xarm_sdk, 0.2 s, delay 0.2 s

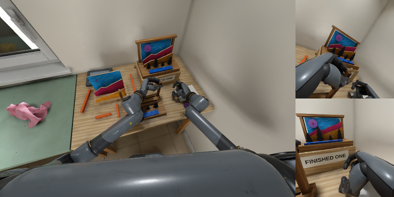R 548 -211 48, 40 57 -72, 91 -37 20, 11, tips 18 27 108, 26 65 109, 6 44 75, -13 41 66. L 518 -104 155, 23 -91 -35, -97 -21 -9, 8, tips 16 -35 124, 25 -59 125, 6 -59 124, -14 -43 56. Base. Head -4 57. Camera 119 -6 637, 54 -4 -84, -8 -100 0
right.set_servo_cartesian([548.1, -210.6, 47.7, 164.2, -41.8, 78.4])
right.set_gripper_position(96)
right.move_thumb(17.5, 27.1, 107.8)
right.move_index(25.6, 65.4, 109.0)
right.move_middle(5.6, 43.5, 74.6)
right.move_ring(-13.2, 40.7, 66.2)
left.set_servo_cartesian([517.8, -103.7, 154.5, -165.2, -69.0, -91.6])
left.set_gripper_position(72)
left.move_thumb(16.1, -34.7, 123.9)
left.move_index(24.6, -59.3, 124.8)
left.move_middle(5.6, -59.2, 124.2)
left.move_ring(-13.5, -42.7, 56.4)
base.move(0.0, 0.0, 0.0)
head.move(-4.3, 57.5)

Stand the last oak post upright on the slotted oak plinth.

right.set_servo_cartesian([548.3, -210.4, 47.6, 164.2, -41.8, 78.4])
right.set_gripper_position(97)
right.move_thumb(17.5, 27.0, 107.8)
right.move_index(25.3, 65.4, 109.0)
right.move_middle(5.6, 43.7, 74.3)
right.move_ring(-13.3, 40.6, 66.3)
left.set_servo_cartesian([522.0, -98.0, 147.1, -170.1, -71.3, -85.7])
left.set_gripper_position(0)
left.move_thumb(20.8, -61.0, 113.7)
left.move_index(23.7, -43.2, 118.3)
left.move_middle(5.6, -48.0, 118.5)
left.move_ring(-13.4, -42.7, 56.3)
